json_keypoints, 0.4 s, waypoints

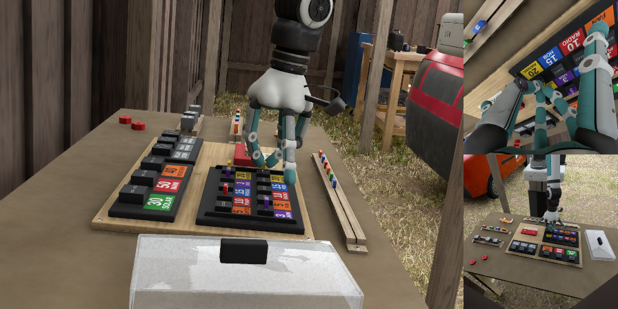R 514 163 914, 13 -1 -99, 99 -4 13, 2, tips 0 -8 145, 103 -34 137, 6 8 146, -6 8 146, -103 -33 138. Base. Camera 592 1028 1153, -3 -96 -26, -100 0 8
{"arm": {"points": [497.4, 163.7, 1033.1, 502.5, 163.3, 912.7, 524.7, 162.4, 915.7], "thumb": [0.0, -7.7, 145.0], "index": [103.3, -33.7, 137.5], "middle": [6.1, 8.1, 145.8], "ring": [-5.7, 7.8, 145.8], "little": [-102.7, -33.2, 137.9]}, "base": [0.0, 0.0, 0.000]}

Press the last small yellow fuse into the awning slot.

{"arm": {"points": [499.5, 163.2, 1029.2, 504.0, 162.8, 908.7, 527.4, 161.9, 911.9], "thumb": [0.0, 11.1, 131.7], "index": [95.6, -30.8, 142.2], "middle": [-5.7, -7.7, 133.1], "ring": [5.5, -7.7, 133.0], "little": [-99.5, -32.5, 139.3]}}
